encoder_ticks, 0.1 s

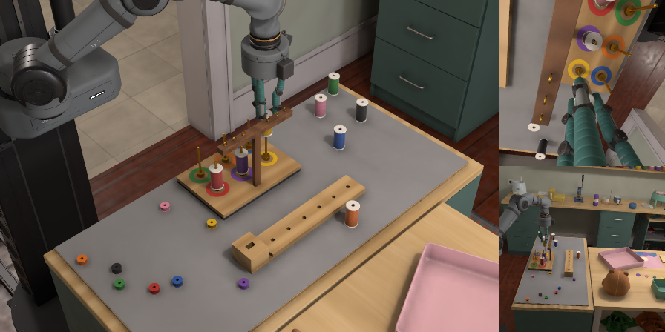R joints 13 -71 46 66 -23 80 65, 455 357 153, 0 1 -100, -50 -87 -1, 27. Torso joints 811. Camera 1376 -485 1136, -56 48 -67, 66 75 -2
2196,1238,2570,2801,1792,2958,2788,27,811

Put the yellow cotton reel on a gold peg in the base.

2213,1220,2600,2812,1809,2907,2806,24,811
